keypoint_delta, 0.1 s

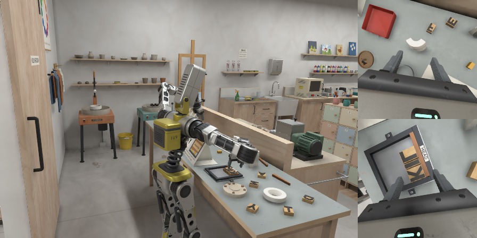R 384 665 1504, -7 91 42, 98 0 18, 74. L 205 490 2162, 29 86 43, 49 25 -84, 70. Base. Camera 745, 1 23 97, 100 -2 0

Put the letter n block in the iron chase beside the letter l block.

R517494465516502511519501480 L500500500
